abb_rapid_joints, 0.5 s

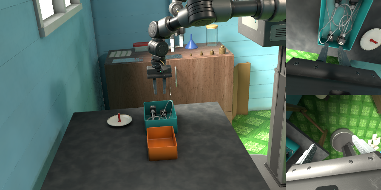R joints 121 19 -127 117 -55 15 -146, 470 -171 253, 0 0 -100, -52 -86 0, 110. L joints 96 15 -119 75 -64 12 60, 607 178 137, 1 0 -100, 100 -3 1, 30. Torso joints 802. Base. Camera 702 1538 685, -1 -92 -38, -100 4 -8
T_ROB_R: MoveAbsJ [120.8,19.4,-127.2,116.7,-54.6,14.9,-146.4], vmax, fine, tool0;
T_ROB_R: g_MoveTo 110.0;
T_ROB_L: MoveAbsJ [95.9,14.6,-119.2,74.6,-64.2,12.0,59.9], vmax, fine, tool0;
T_ROB_L: g_MoveTo 29.7;
Set_torso [802.2];
Set_base [0.0,0.0,0.0];

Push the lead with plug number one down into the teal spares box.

T_ROB_R: MoveAbsJ [120.8,19.3,-127.2,116.8,-54.6,14.9,-146.2], vmax, fine, tool0;
T_ROB_L: MoveAbsJ [97.4,18.9,-118.1,87.3,-64.4,7.9,67.0], vmax, fine, tool0;
Set_base [0.2,0.0,0.0];
